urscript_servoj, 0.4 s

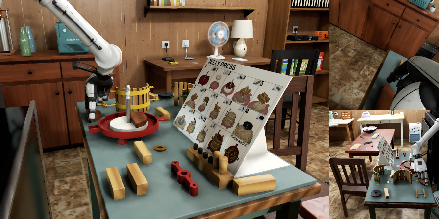R joints -4 17 120 30 67 -125, 453 177 41, -21 3 -98, 12 99 1, 99, tips 21 -15 175, 22 148 176, 9 62 105, -14 57 94, -30 55 85. Torso joints 400. Base. Camera 225 -959 414, 44 84 -31, 89 -46 0
servoj([-0.0756, 0.3045, 2.0911, 0.5213, 1.1723, -2.1896])
rq_move(70)
set_thumb([0.021, -0.015, 0.175])
set_index([0.022, 0.148, 0.176])
set_middle([0.009, 0.062, 0.105])
set_ring([-0.014, 0.057, 0.094])
set_little([-0.030, 0.055, 0.085])
set_torso([0.400])
set_base([0.000, 0.000, 0.0000])

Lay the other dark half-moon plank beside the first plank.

servoj([-0.0765, 0.3129, 2.0967, 0.5319, 1.1556, -2.1979])
rq_move(69)
set_thumb([0.021, -0.015, 0.176])
set_ring([-0.014, 0.057, 0.093])
set_little([-0.030, 0.056, 0.084])
